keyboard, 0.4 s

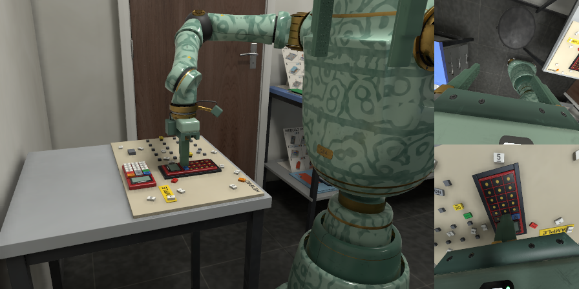R -80 335 835, 0 100 0, 37 0 -93, 0. L 153 22 394, 0 100 0, -38 0 93, 110. Base. Camera 372, 1 33 95, 100 -2 0

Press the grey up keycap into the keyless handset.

R> d2 r18 s1 z24
